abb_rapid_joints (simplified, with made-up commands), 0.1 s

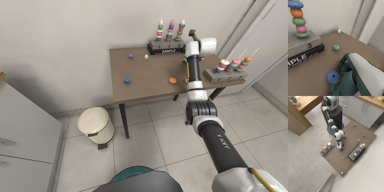R joints 69 23 64 1 -76 59, 741 -478 17, 41 21 -89, 46 -89 0, 31, tips 16 15 108, 16 79 108, 6 44 74, -10 40 66, -22 39 60. Torso joints 138. Base. Head -14 37. Camera 208 -25 409, 59 -19 -79, -24 -97 6
MoveAbsJ [69.4,22.9,63.5,1.0,-75.7,58.7], v10, fine, tool0;
g_MoveTo 31.1;
Set_thumb [16.4,15.1,107.6];
Set_index [16.1,78.7,107.8];
Set_middle [6.2,43.6,74.2];
Set_ring [-9.5,40.2,66.1];
Set_little [-21.7,38.8,59.6];
Set_torso [138.5];
Set_base [0.0,0.0,0.0];
Set_head [-14.2,36.7];

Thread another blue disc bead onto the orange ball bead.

MoveAbsJ [69.0,22.0,61.3,0.0,-72.9,59.4], v150, fine, tool0;
Set_index [15.5,79.1,108.0];
Set_middle [6.3,43.7,73.8];
Set_ring [-9.5,40.2,66.2];
Set_little [-21.5,38.8,59.7];
